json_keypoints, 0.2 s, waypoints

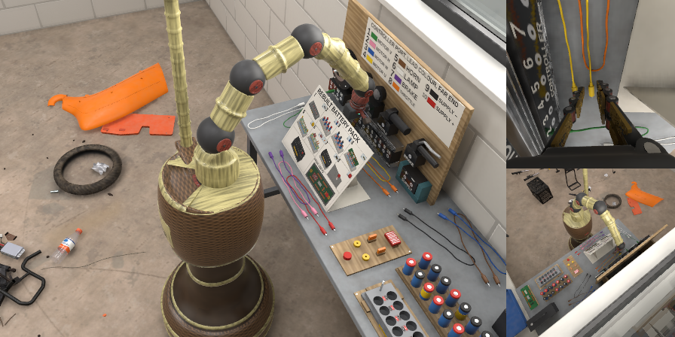R 659 138 43, -3 16 -99, -100 -8 2, 26. Base. Camera -317 -1193 1483, 26 64 -72, 93 -37 1
{"arm": {"points": [662.5, 118.9, 161.0, 682.4, 139.5, 42.2, 636.0, 135.8, 42.9]}, "base": [0.0, 0.0, 0.000]}

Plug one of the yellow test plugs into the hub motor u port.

{"arm": {"points": [661.5, 118.3, 143.4, 681.9, 138.9, 24.7, 635.5, 135.3, 25.2]}}
